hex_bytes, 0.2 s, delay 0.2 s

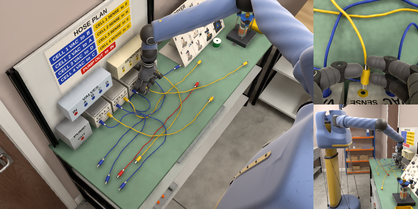R -48 1290 962, -6 99 -8, -60 -10 -79, 7, tips 0 -17 158, 15 10 160, -15 16 160. Base. Camera 1319, 0 83 56, 100 0 0

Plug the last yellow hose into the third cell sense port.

7E47FB7FD800800800FFF8008197ED8007F08018007DB7F1800800800
